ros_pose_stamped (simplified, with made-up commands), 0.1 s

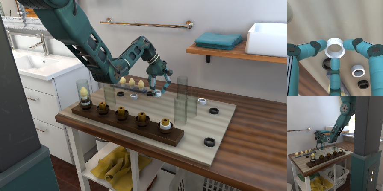R 590 6 67, 0 0 -100, -64 77 0, 33, tips 0 -26 152, 22 12 152, -21 12 151. Base. Camera -256 -492 528, 74 51 -44, 55 -84 -4
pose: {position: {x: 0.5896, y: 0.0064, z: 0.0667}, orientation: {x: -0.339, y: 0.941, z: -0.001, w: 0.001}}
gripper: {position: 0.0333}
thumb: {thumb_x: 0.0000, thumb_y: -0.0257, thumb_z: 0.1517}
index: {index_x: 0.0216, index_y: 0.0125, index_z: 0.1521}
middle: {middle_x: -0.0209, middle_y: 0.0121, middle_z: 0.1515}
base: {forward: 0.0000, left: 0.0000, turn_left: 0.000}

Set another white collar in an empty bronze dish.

pose: {position: {x: 0.5411, y: -0.0052, z: 0.0813}, orientation: {x: -0.343, y: 0.939, z: -0.001, w: 0.001}}
gripper: {position: 0.0184}
thumb: {thumb_x: 0.0000, thumb_y: -0.0194, thumb_z: 0.1498}
index: {index_x: 0.0112, index_y: 0.0070, index_z: 0.1480}
middle: {middle_x: -0.0124, middle_y: 0.0071, middle_z: 0.1485}
